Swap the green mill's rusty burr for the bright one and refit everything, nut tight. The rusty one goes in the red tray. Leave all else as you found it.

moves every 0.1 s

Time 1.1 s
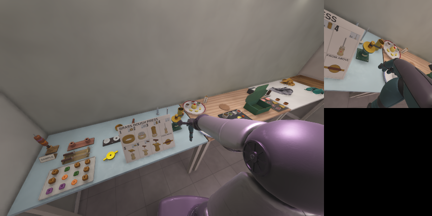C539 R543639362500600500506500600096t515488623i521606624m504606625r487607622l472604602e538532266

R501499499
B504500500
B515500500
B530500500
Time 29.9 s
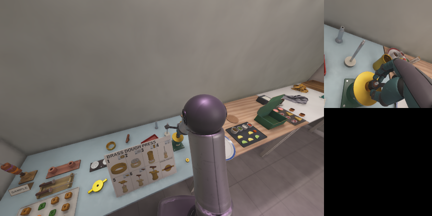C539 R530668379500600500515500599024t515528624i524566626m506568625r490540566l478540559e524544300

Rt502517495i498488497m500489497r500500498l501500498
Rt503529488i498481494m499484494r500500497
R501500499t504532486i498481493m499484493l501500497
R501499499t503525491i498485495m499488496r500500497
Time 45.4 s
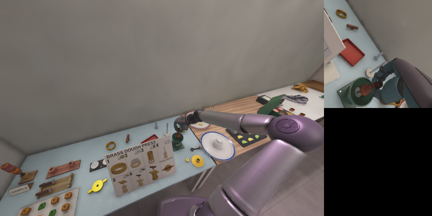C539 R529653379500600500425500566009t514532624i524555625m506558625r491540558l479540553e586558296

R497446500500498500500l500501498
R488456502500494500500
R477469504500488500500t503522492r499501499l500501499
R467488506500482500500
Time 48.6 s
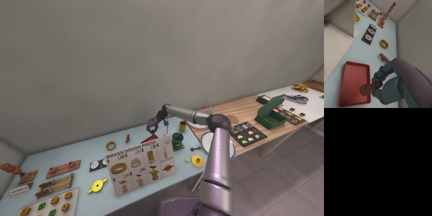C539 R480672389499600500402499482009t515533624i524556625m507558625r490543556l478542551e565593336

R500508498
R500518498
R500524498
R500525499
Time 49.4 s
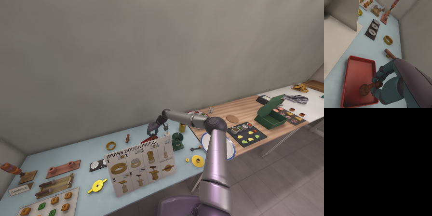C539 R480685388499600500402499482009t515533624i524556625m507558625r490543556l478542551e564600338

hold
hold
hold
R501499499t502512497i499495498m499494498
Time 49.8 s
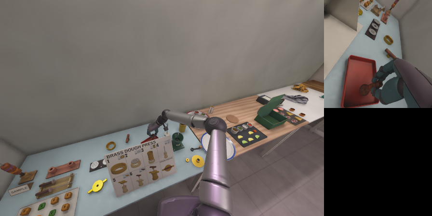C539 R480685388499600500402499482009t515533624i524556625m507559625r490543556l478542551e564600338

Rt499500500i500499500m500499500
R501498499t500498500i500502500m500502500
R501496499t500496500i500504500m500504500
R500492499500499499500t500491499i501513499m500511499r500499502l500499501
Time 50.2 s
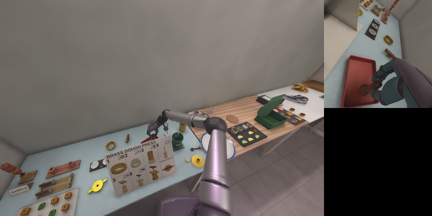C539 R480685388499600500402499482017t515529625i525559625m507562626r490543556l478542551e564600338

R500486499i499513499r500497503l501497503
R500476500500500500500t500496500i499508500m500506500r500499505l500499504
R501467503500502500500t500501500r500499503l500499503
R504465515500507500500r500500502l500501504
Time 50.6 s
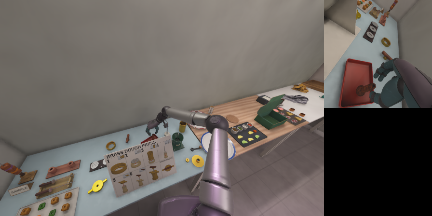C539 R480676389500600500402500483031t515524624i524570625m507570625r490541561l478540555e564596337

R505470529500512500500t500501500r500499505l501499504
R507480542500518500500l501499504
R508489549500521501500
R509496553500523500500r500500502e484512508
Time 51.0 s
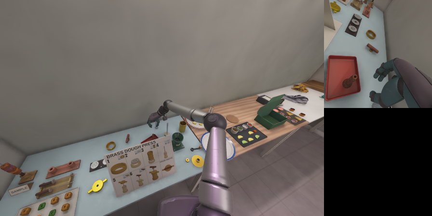C539 R482670404500600500400500504031t515524624i524570625m507570625r490540565l479539559e560593337

R509501554500523500500r500500501
R508505551501521500500
R507507544501519500500
R506509531501514500500
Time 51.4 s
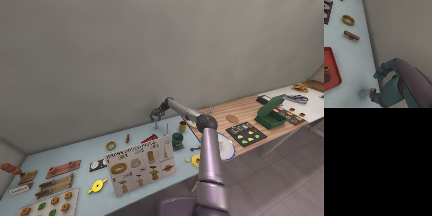C539 R485672421500600499404500529031t515524624i524570625m507570625r490540566l479539560e554599340

R504509519501509500500
R503507508
hold
hold
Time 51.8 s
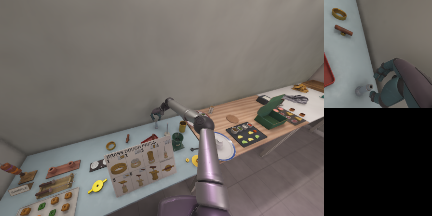C539 R486674425500600500406500534031t515524624i524570625m507570625r490540566l479539560e551602342

hold
R500503499
R500510499
R500521499
R500528500
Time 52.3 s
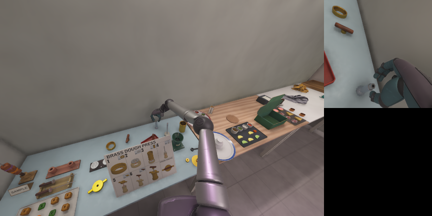C539 R485679425500600500406500534031t515524624i524570625m507570625r490540566l479539560e551604342

R500527499
R501520499
R501510499
hold
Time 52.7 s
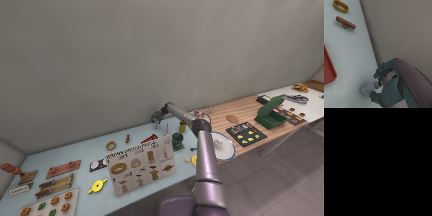C539 R485686425500600500406500534031t515524624i524570625m507570625r490540566l479539560e550609343

R501500499
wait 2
Rt500504500i500495500m500495500
hold
Rt500504500i500495500m500494500
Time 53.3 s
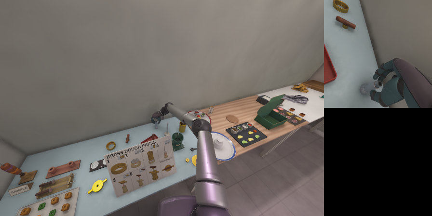C539 R485686425500600500406500534023t515527624i524565625m507566626r490540566l479539560e550609343

Rt500504500i500495500m500494500
Ri500495500m500494500
Rt500504500i500495500m500494500
Rt500504500i500495500m500494500
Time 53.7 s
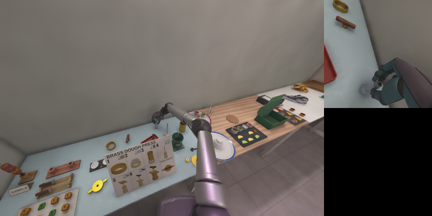C539 R485686425500600500406500534014t515530624i524560626m507559626r490540566l479539560e550609343

Rt500499500i500495500m500499499
hold
Rt500510497i499497498m499494497r500500499l500500499
Rt501520494i498494497m499490496r500500497l500500497
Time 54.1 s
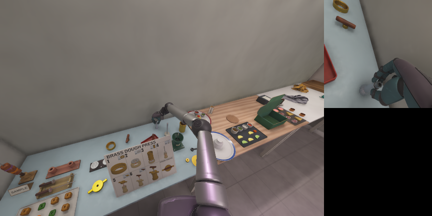C539 R485686425500600500406500534012t515530624i524557625m506558625r490540565l479539559e550609343

Rt501516496i499496498m499493498l501500497
R501496499t502516495i499494498m500492497r500500497
R501491499i498493497r500500497l501501497
R501481499
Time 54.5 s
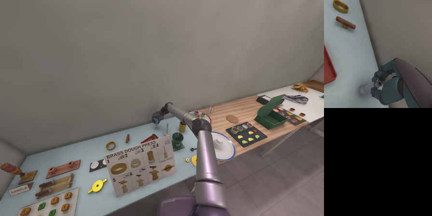C539 R485685425500600500406500534010t516532624i524558625m507558626r490540561l479539555e550609343

R500467499t501516495i498492497m499491496r500500497l500500498
R501453499t501519494i498490497m499489495r500500497l500500498
R501442497t501521492i498489496l500500498
R504436495500502500500t501522492m499489494r500501498l500501498
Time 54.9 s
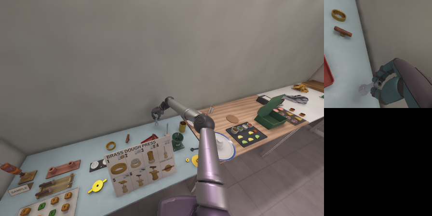C539 R485669425500600500406500534010t516532624i524558625m506557625r491540558l479540553e551600341

R508434491500504500500e511463488
R514437485500507500500r499501499l500501499
R521441478499510500500
R529449470500514500500t501521492r499501499l500501499
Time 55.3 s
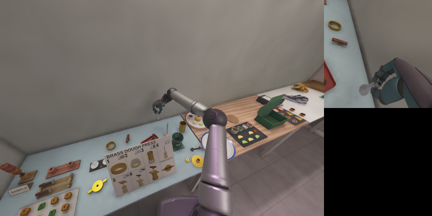C539 R490647420500600500409500542009t516533624i524558625m505557625r490541557l478541552e557585335

R536459463500518500500
R541472457500520500500
R543484454499522501500m500489495r500502499
R544493453499522500500
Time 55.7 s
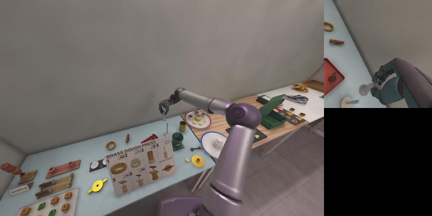C539 R504638405500600500422500563009t516533624i524558625m506557625r490543556l478542551e568564318

R544499453499523500500
R544502453500522500500
R544504453500522500500t500521492
R541505456500521500500
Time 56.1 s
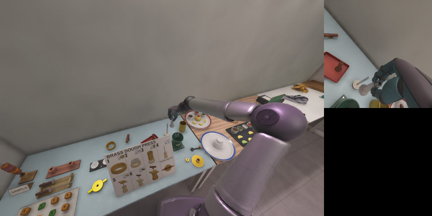C539 R519639389500600501442499582009t515533624i524558625m506557625r490543556l478542551e570549298

R536507461499519500500
R528508470499515500500
R519508480500509500500
R510506489500505500500
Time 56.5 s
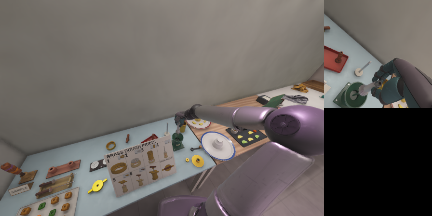C539 R528642380499600500457499590009t515533624i524558625m506557625r490543556l478542551e567542286

R505503495
hold
hold
hold
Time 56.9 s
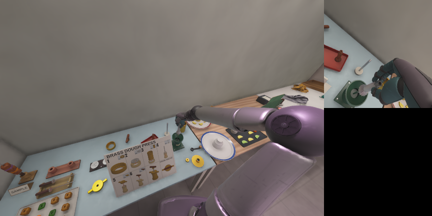C539 R529643379499600500458500591009t515533624i524558625m506557625r490543556l478542551e567542286

R500500499502500499500
R500502499504500499500
R500505499504500499500
R500506499504500499500
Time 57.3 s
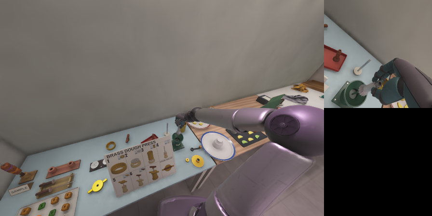C539 R529644379501600504458497591009t515533624i524558625m506557625r490543556l478542551e566541286

R500507499t500520493m500488494
R500508499
R500512498
R500516499
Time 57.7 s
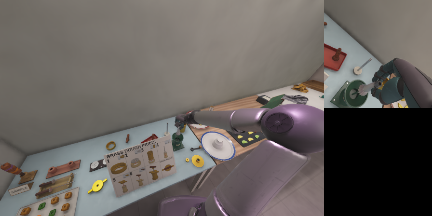C539 R529648379501600505458496591010t515532624i524558625m507557625r490543556l478542551e566542287

R500525499
R500533499
R500540499
R500542499
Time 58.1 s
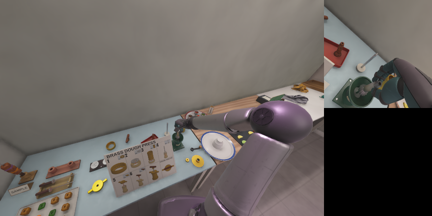C539 R529660379501600505458496591010t514532624i524557625m507557625r490543556l478542551e566545295

R500536499
R501527498
R501517499
R500511498
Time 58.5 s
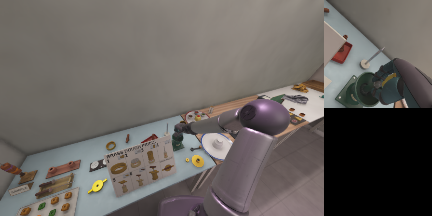C539 R529670379501600505458496591010t514532624i524557625m507557625r490543556l478542551e565550303

R500506499
hold
hold
R501500499t501516495i499492497m499490495
Rt500506498i500497499m500497498
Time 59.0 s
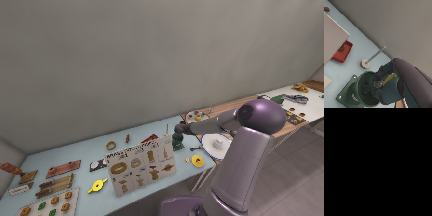C539 R529671379501600505458496591010t514532624i524557625m507557625r490543556l478542551e565550304

R501499499t500499500i500501500m500501500
R500497499500499500500t500497500i500503500m500503500
R500493499t500495500i500505500m500504500
R500487499t500486500i501516500m500517499r500498504l500499504
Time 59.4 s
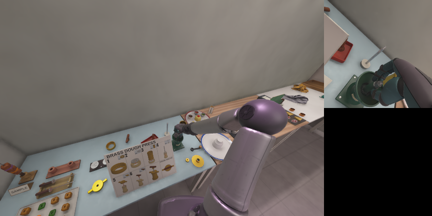C539 R529671379501600505457496590017t514529624i524560625m507560626r490543556l478542551e565550303

R500476499t501489500i499514500r500499503l500499503
R501466498t501494500i499509500m500510500r500498506l501498506
R505459495500501500500t501500500m500502500r500499504l500499503
R511458489500502500500r500500504l500500503
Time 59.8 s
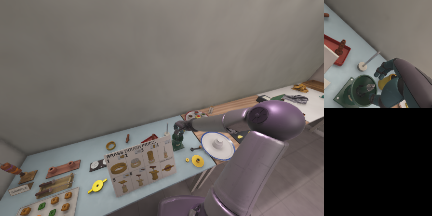C539 R529660379501600505458496590040t515519624i524574625m507575625r490541562l478539556e566546296

R523470477499504500500r500500502l500500502
R534484467498506501500r500500502
R542502459498508501500m500499500r500500502l501500501
R545513457498509501500r500500502l501500501
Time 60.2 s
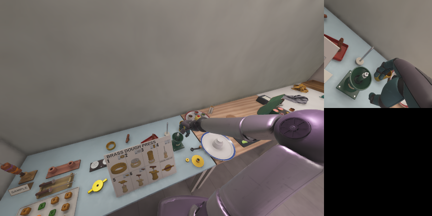C539 R539653369501600504464497593039t515520624i524574625m507574625r490541565l478539558e571542281

R544523457498509501500r500499501
R543530458498508501500r500499501
R540537461498507501500
R536543465498507500500
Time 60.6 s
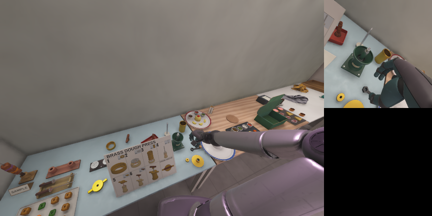C539 R555663355500600502473498596039t515520624i524574625m507574625r490540566l479539559e579544273

R530550470498506500500
R523554476499504500500
R516554483499503500500
R510549489
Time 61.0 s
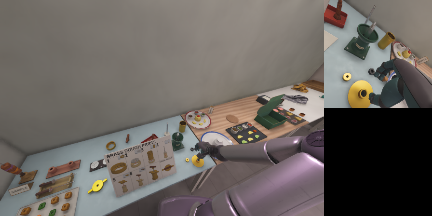C539 R563681346499600500479499598039t515520624i524574625m507574625r490540566l479539559e590553280

R505537494
R502524497
R500512499
hold
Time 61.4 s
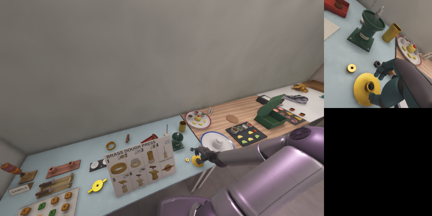C539 R565692344500600500480500598039t515520624i524574625m507574625r490540566l479539559e594560287

hold
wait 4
R499499500
hold
hold
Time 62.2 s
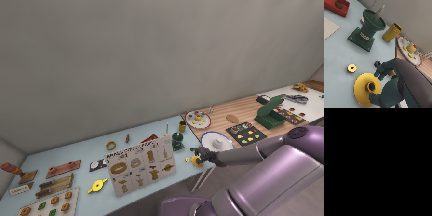C539 R564692345500600500480500598039t515520624i524574625m507574625r490540566l479539559e594560288

hold
R500503499
R500507499
R499513498
R499516499
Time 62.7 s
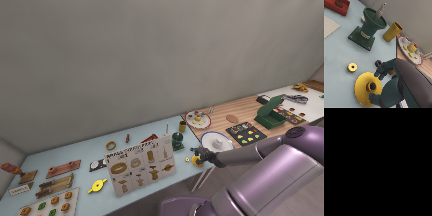C539 R565694345500600500480500598039t515520624i524574625m507574625r490540566l479539559e595562290

R499516498
R500512499
R500507499
hold
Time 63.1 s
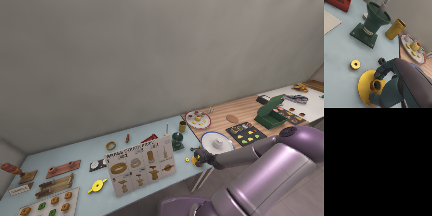C539 R564699344500600500480500598039t515520624i524574625m507574625r490540566l479539559e597566293

hold
hold
Rt500505500i500495500m500495500
hold
Ri500495500m500495500
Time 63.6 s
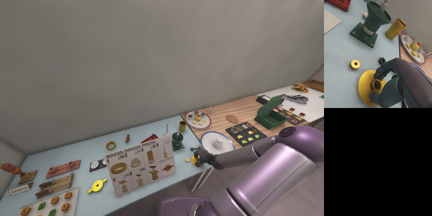C539 R564699344500600500480500598032t515523624i524570625m507570625r490540566l479539559e597566293

Rt500504500i500495500m500495500
Rt500504500i500495500m500495500
Rt500504500i500495500m500495500
Rt500504500i500495500m499500500
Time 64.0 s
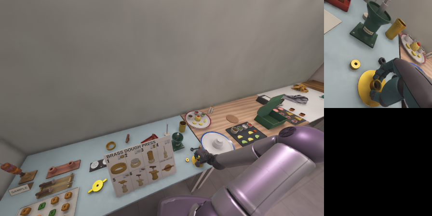C539 R564699344500600500480500598024t515526624i524565626m507565625r490540566l479539559e597566293

Rt500505499i500498499m499498499
Rt501516496i499494498m499493497r500500498l500500498
Rt502525491i498489496m500488495r500500497
R500499499t502519494i498491497m500491496r500500497l501500497
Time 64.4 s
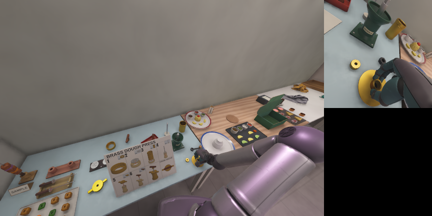C539 R564699344500600500480500598020t515529624i524564625m506565625r490540564l479539557e597566293

R500494499i498490497m500489496r500500497
R499488499t501518494r500500497l501501498
R499476500t501520493i498489497r500500497l500500498
R498464501t501521493m500489496r500500497l500500498
